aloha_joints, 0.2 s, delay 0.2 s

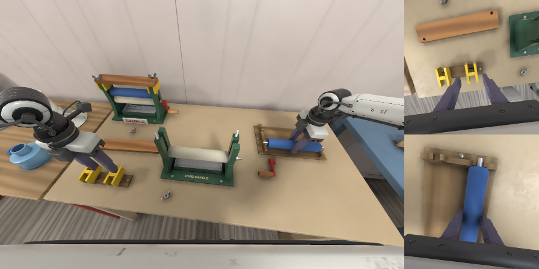R joints 91 57 -115 78 -84 67 -64, 503 -416 29, 0 0 -100, -99 11 0, 43. L joints 115 77 -123 125 -91 80 -139, 349 336 123, 0 0 -100, -11 -99 0, 58. Torso joints 344. Base. Camera 146 0 548, 63 0 -77, 0 -100 0
[2.005, 1.340, -2.148, 2.190, -1.580, 1.390, -2.428, 0.45, 1.593, 0.989, -2.010, 1.356, -1.462, 1.161, -1.115, 0.33, 0.344, 0.000, 0.000, 0.000]

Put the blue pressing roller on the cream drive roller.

[2.008, 1.343, -2.147, 2.191, -1.578, 1.393, -2.429, 0.45, 1.753, 1.014, -2.023, 1.490, -1.447, 1.280, -1.020, 0.26, 0.343, 0.000, 0.000, 0.000]
